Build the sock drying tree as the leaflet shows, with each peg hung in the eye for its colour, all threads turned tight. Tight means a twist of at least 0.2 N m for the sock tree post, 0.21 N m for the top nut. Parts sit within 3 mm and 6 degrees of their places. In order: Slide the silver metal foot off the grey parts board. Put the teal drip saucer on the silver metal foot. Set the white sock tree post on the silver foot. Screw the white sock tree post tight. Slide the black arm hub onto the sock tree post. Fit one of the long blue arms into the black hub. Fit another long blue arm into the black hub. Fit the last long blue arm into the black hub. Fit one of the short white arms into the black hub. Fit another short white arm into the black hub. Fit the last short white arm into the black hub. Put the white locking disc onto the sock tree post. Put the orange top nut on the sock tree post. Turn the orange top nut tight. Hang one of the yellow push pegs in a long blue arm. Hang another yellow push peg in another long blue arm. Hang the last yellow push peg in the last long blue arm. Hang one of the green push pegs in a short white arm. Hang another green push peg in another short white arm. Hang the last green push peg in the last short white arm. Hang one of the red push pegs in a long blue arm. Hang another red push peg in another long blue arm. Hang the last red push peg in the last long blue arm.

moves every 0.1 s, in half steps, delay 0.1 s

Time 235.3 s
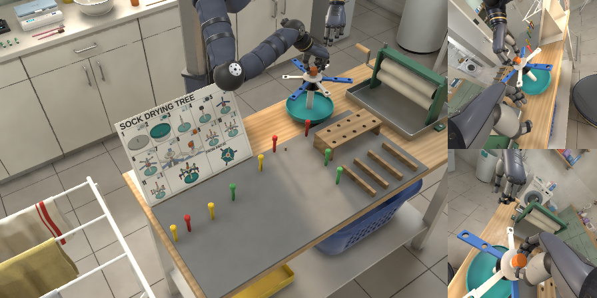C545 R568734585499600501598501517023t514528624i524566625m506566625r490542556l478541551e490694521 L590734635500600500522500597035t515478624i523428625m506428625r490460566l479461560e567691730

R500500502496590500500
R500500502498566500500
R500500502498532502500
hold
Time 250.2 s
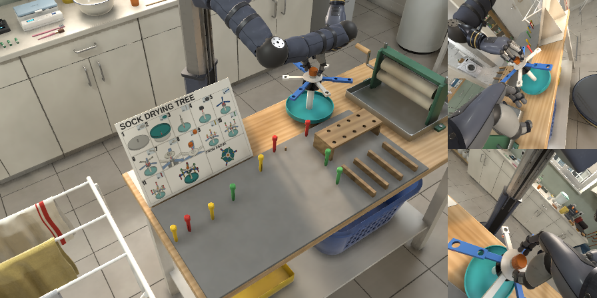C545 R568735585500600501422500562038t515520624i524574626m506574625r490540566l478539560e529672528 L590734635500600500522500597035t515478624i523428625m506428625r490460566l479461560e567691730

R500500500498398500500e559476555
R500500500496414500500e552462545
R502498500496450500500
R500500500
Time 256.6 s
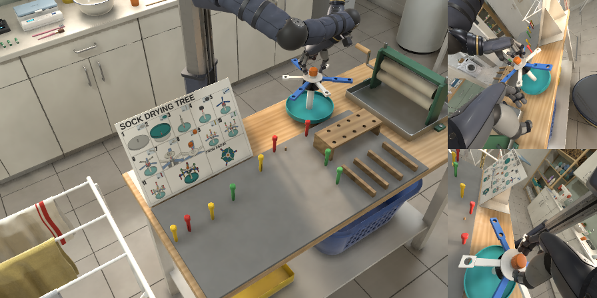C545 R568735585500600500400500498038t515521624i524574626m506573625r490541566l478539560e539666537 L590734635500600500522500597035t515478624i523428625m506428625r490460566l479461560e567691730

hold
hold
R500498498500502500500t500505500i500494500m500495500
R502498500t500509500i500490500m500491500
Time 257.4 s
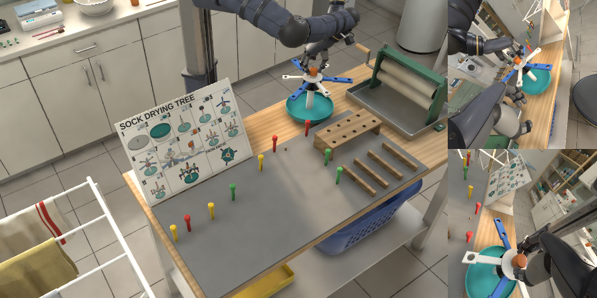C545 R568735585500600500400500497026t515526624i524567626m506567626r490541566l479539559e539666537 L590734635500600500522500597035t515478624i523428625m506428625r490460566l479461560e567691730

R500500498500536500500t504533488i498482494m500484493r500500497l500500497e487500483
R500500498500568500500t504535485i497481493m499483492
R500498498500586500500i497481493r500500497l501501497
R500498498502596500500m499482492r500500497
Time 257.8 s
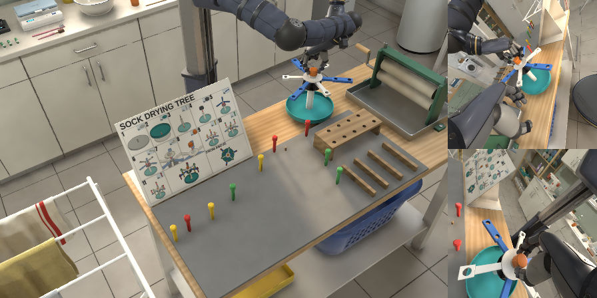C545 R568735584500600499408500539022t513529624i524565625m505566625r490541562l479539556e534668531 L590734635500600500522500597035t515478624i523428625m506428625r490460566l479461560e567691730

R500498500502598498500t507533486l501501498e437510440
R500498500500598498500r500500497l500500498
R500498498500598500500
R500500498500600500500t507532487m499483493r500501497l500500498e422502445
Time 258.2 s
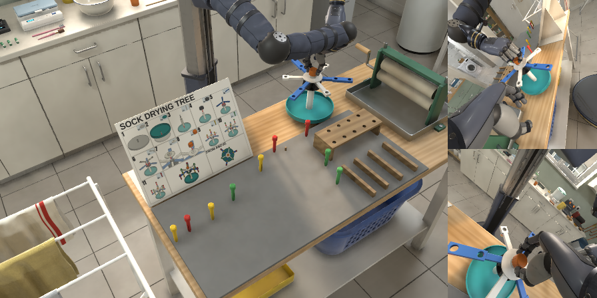C545 R568735584500600500457500590022t513529624i525565625m506566625r490541559l479540553e520671520 L590734635500600500522500597035t515478624i523428625m506428625r490460566l479461560e567691730

R498500498500600498500
R498500498500598498500
R500500498500590498500t506531488i496482494m500485494r500501499l500501499
R500498498502578498500
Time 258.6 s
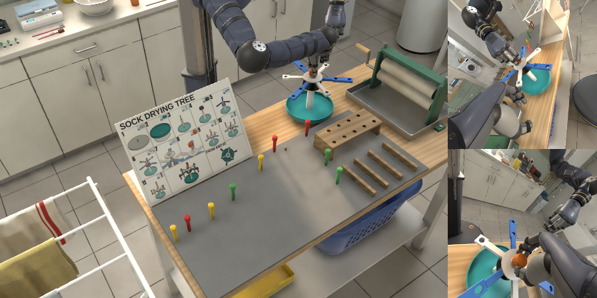C545 R568735584500600499526501596021t514528624i525565625m505565625r490542557l479540552e505670511 L590734635500600500522500597035t515478624i523428625m506428625r490460566l479461560e567691730

R500498498502548498500l500501499e473492486
Rt505530488r499501499l500501499
hold
Rt505529489m500485494
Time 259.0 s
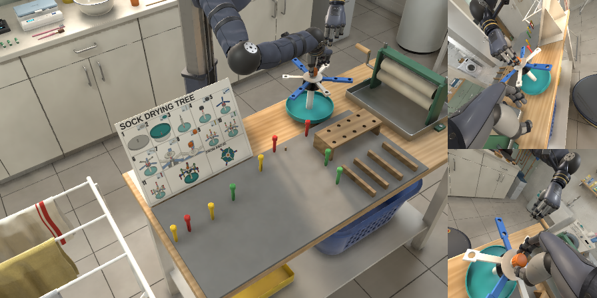C545 R568735584500600501546499589022t514529624i524566626m505565625r490543556l478542551e502669509 L590734635500600500522500597035t515478624i523428625m506428625r490460566l479461560e567691730

R500498498498504500500
R500500498498524500500
R500500498500546500500
R500500498500556500500
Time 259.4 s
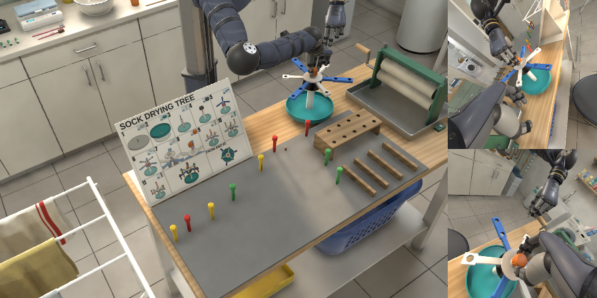C545 R568735585500600500560500580022t514528624i524566626m506565625r490543556l478542551e499670509 L590734635500600500522500597035t515478624i523428625m506428625r490460566l479461560e567691730

R500500500500552500500
R500500498500532500500t506528489i498483494m500486494
hold
R500500498498504500500t507527490
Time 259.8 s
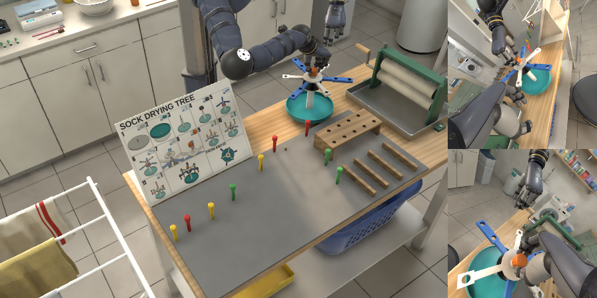C545 R568735585500600500578499563022t513528624i525565626m506565625r490543556l478542551e496674510 L590734635500600500522500597035t515478624i523428625m506428625r490460566l479461560e567691730

hold
Rt507527490
R500498498500504500500
R500498498500524500500
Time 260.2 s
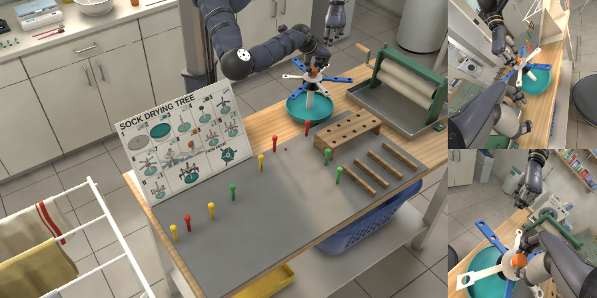C545 R568735585500600500579500561022t513528624i525565625m506565625r490543556l478542551e496674510 L590734635500600500522500597035t515478624i523428625m506428625r490460566l479461560e567691730

R500500500500546500500
R500500500500554500500
R500498500500552500500t509527490
R500498498500534500500
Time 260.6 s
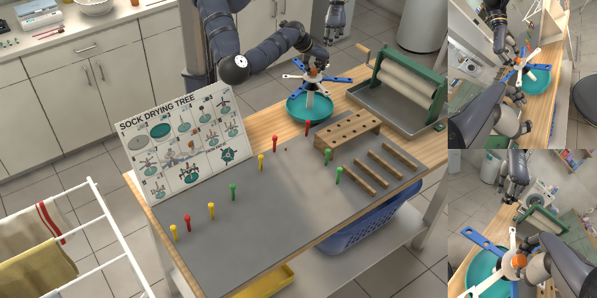C545 R568735585500600500595500531022t512528624i525564625m507566625r490543556l478542551e494682513 L590734635500600500522500597035t515478624i523428625m506428625r490460566l479461560e567691730

hold
Rt511528490
hold
R500498498500506500500
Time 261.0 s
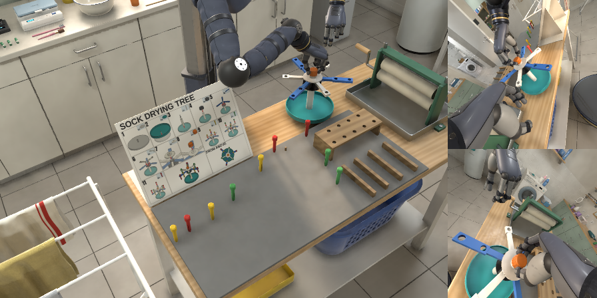C545 R568735585501600500597499525022t512528624i525564625m507566625r490543556l478542551e494683514 L590734635500600500522500597035t515478624i523428625m506428625r490460566l479461560e567691730

R500498498500526500500t512528490
R500498500500546500500
R500498500498556500500
R500498500498552500500e519536536
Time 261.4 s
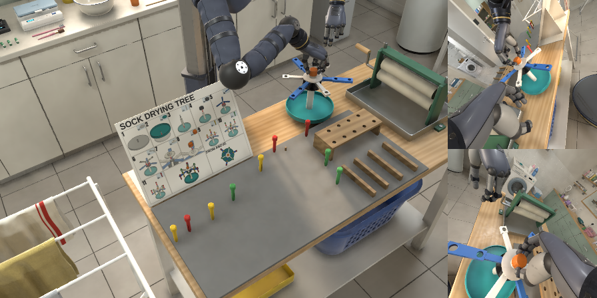C545 R568735585501600500600499498022t511528624i525564625m507566625r490543556l478542551e495690519 L590734635500600500522500597035t515478624i523428625m506428625r490460566l479461560e567691730

R500498500500534500500t514528490
hold
Rt517528489i496486495
hold
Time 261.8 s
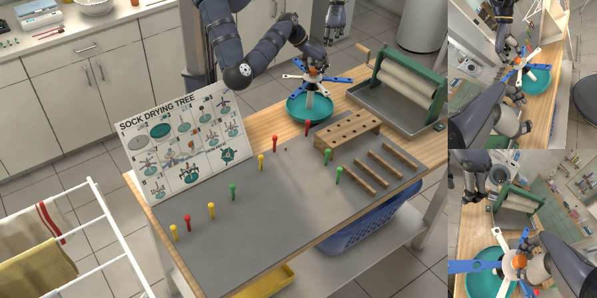C545 R568735585501600500599499484022t510528624i525563625m507566625r490543556l478542551e497692522 L590734635500600500522500597035t515478624i523428625m506428625r490460566l479461560e567691730

R500498498500506500500
R500498498500522500500t518528489
R500498498500540500500
R500498498500548500500t518529489i496485495
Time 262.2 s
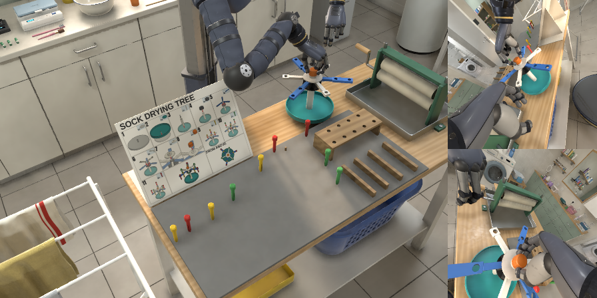C545 R568734585501600500596499471021t515528624i525563625m507566625r490543556l478542551e498695525 L590734635500600500522500597035t515478624i523428625m506428625r490460566l479461560e567691730

R500500498498546500500
R496498498498528502500t507527490m499483493e518514524
R494500496500512502500t500523491i497486495m499481492
Rt490510497i499491497m499488495
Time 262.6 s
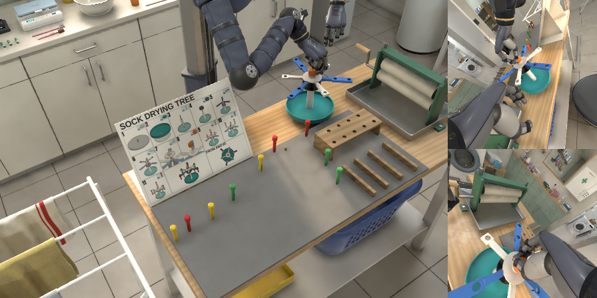C545 R569734585501600500587499451000t530549617i522555623m507560624r490543556l478542551e501699530 L591734635500600500522500597035t515478624i523428625m506428625r490460566l479461560e567691730

Rt489503500i500494498m499491497
Rt488499502i500496499m499493498
Rt488496503i500496500m500494499
Rt488495503i500497500
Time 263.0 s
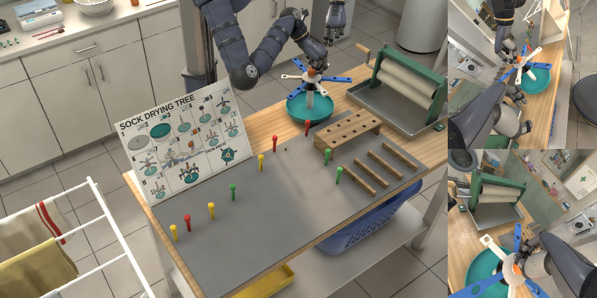C545 R569734585501600500587499450000t528549618i523556624m506559625r490543556l478542551e502699530 L591734635500600500522500597035t515478624i523428625m506428625r490460566l479461560e567691730

Rt490493503i500497499m500496498
Rt489488504i500503500m500501499r500499502l501499502
R488502501t488478505i501512500m500509500r500498507l501497504
Rt490472506i501513501m500514501r500498506l500499505
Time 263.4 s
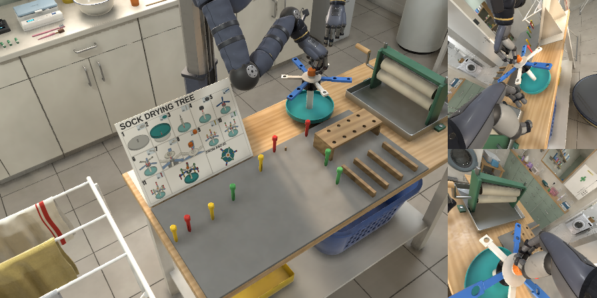C545 R569734585501600500587499450000t526546619i523560625m506561624r490541558l478541553e502699531 L591734635500600500522500597035t515478624i523428625m506428625r490460566l479461560e567691730

Rt489471505i501514501m500513501l500499504
Rt488473503r500500502
Rt488483500i500504500r500500502l500500502
Rt497498500
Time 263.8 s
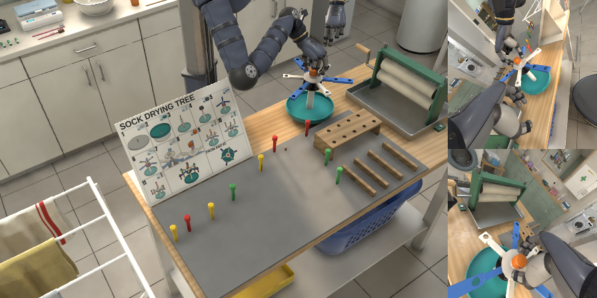C545 R568734585500600500587500450043t513515624i524573626m506573625r490541563l478540557e501699530 L590734635500600500522500597035t515478624i523428625m506428625r490460566l479461560e567691730

R502502502t502505500r500500502l501500502
Rr500500502 L502500502
hold
R498498502t501502500l500499501
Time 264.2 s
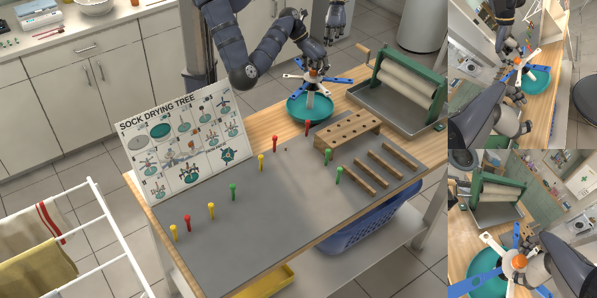C545 R568734585500600500587500451039t514519624i524573625m506574625r490540565l479540559e501699530 L590734635500600500522500597035t515478624i523428625m506428625r490460566l479461560e567691730

R498498500500490500500
R496500500500454500500
R496500498500418500500
R496500498500398500500e465422419
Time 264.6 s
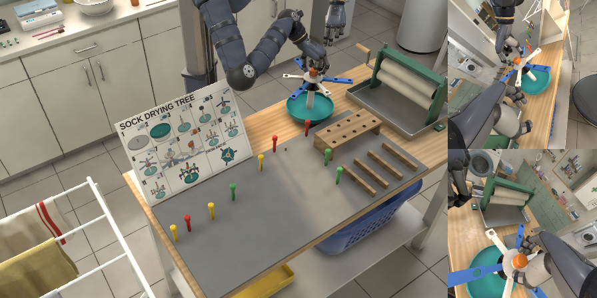C545 R567734585500600499598500481038t515520624i524573625m506574625r490540566l478539559e497694523 L590734635500600500522500597035t515478624i523428625m506428625r490460566l479461560e567691730

R496500498502394500500
R498500498502400500500
R500500498502414500500
R502498500502450498500
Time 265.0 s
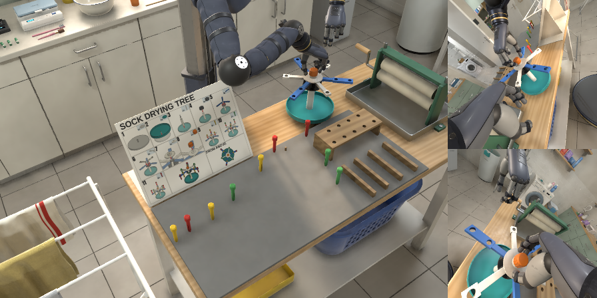C545 R567735585500600499586501550038t515520624i524573625m506574625r490540566l478539559e495678511 L590734635500600500522500597035t515478624i523428625m506428625r490460566l479461560e567691730

R502498500502482498500
R500500500
hold
Rt500504500i500495500m500495500
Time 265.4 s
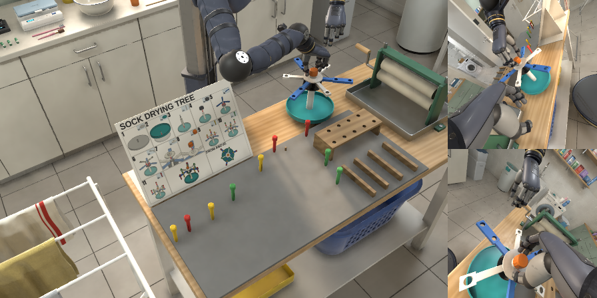C545 R567735585501600499582500557038t515520624i524573625m506574625r490540566l478539559e495676510 L590734635500600500522500597035t515478624i523428625m506428625r490460566l479461560e567691730

R504498498502502502500t500511500i500488500m500488500
R506498497t500511500
Rt500502499i500499499m500499499 L500500500
Rt501513496i498496498m500496497r500500498l501501498
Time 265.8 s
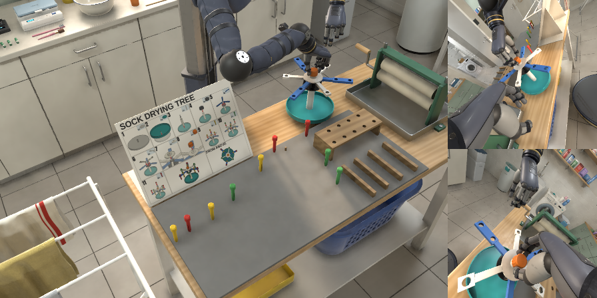C545 R568734585500600500583500556025t515526625i524565626m506567626r490540566l478539559e496676510 L590734635500600500522500597035t515478624i523428625m506428625r490460566l479461560e567691730

Rt503527490i498490496m500490494r500500497
R500498498500504500500t503532487i498485495m499486494l501501497
R502498498500522500500t503529488m499486494r500500497
R502498500500540500500t503531487i497481494m499482493r500500497l500500498
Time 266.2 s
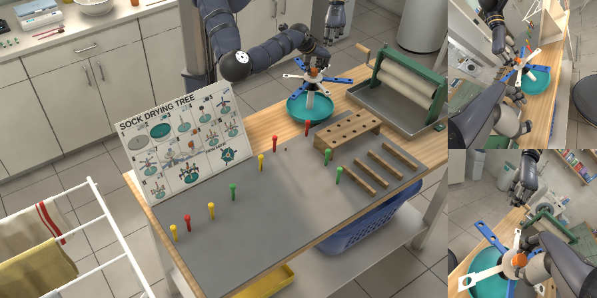C545 R567735584499600500586500551022t515529623i524566625m506567625r490540563l479540556e495677511 L590734635500600500522500597035t515478624i523428625m506428625r490460566l479461560e567691730

R502498498500546500500l500500498e497528514
R502498496500542500500t506532487r500500497l500500498
R503498494500528500500
Rt511533486i497486494m499481492r500501497l500501498
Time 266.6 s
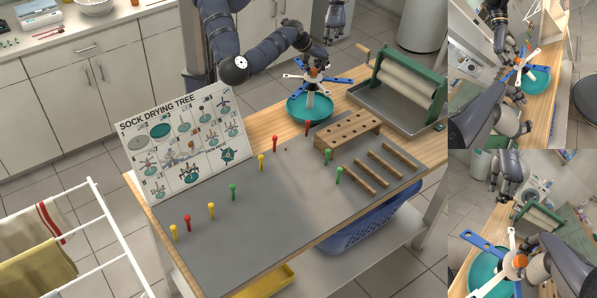C545 R567735585500600502597500526021t509529623i524563625m506568625r490540559l478540554e494683514 L590734635500600500522500597035t515478624i523428625m506428625r490460566l479461560e567691730

hold
R503498492498502500500t513532487i497487495r500501498l500501498
hold
Rt514533486i497486495r500501498l500501498
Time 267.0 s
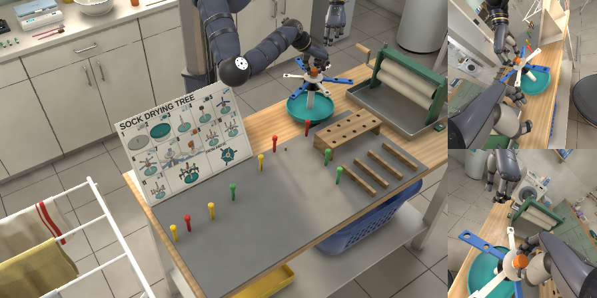C545 R568735585500600501597500526021t509529623i524563625m506568625r490541557l478541552e495683514 L590734635500600500522500597035t515478624i523428625m506428625r490460566l479461560e567691730

R501498492498506500500
R503498490498520500500
R503498490500532500500
R501498490500526500500
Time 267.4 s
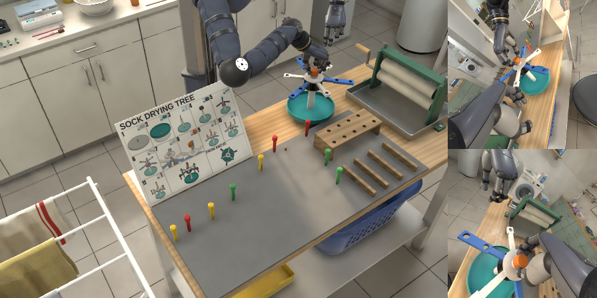C545 R569735584500600501599500515021t510530623i524563625m506568625r490542556l478542551e495685515 L590734635500600500522500597035t515478624i523428625m506428625r490460566l479461560e567691730

R497498494t515532486i497485495r500501500
hold
hold
Rt517532486m499479491
